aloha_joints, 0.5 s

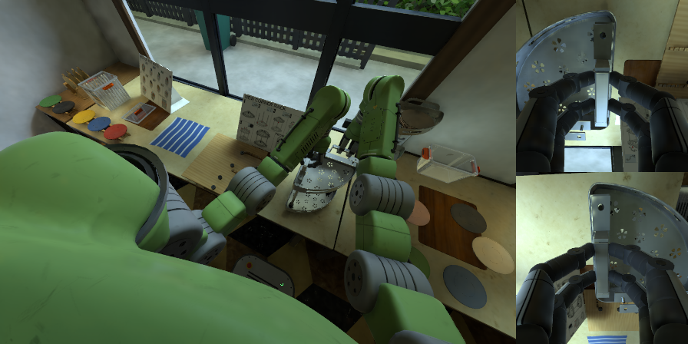R joints -12 40 43 27 125 142 -44, 652 -82 362, 0 0 -100, -100 0 0, 10, tips 19 -13 147, 18 13 146, -18 13 146, -18 -13 146. L joints -20 7 75 37 105 164 35, 533 35 362, 0 0 -100, 0 100 0, 10, tips 18 13 146, 18 -13 146, -18 -13 146, -18 13 146. Torso joints 831. Base. Camera 98 31 904, 47 24 -85, 45 -89 0
[-0.348, 0.116, 1.313, 0.638, 1.837, 2.870, 0.615, 0.08, 0.018, 0.013, 0.146, 0.018, -0.013, 0.146, -0.018, -0.013, 0.146, -0.018, 0.013, 0.146, -0.201, 0.700, 0.748, 0.477, 2.173, 2.478, -0.769, 0.08, 0.019, -0.013, 0.147, 0.018, 0.013, 0.146, -0.018, 0.013, 0.146, -0.018, -0.013, 0.146, 0.831, 0.000, 0.000, 0.000]

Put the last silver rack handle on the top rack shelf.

[-0.331, 0.122, 1.291, 0.649, 1.856, 2.872, 0.616, 0.00, 0.018, 0.000, 0.140, 0.018, 0.005, 0.137, -0.018, 0.005, 0.137, -0.018, -0.006, 0.137, -0.207, 0.669, 0.766, 0.506, 2.176, 2.469, -0.766, 0.00, 0.019, 0.000, 0.141, 0.018, -0.008, 0.136, -0.018, -0.005, 0.138, -0.018, 0.005, 0.138, 0.831, 0.000, 0.000, 0.000]
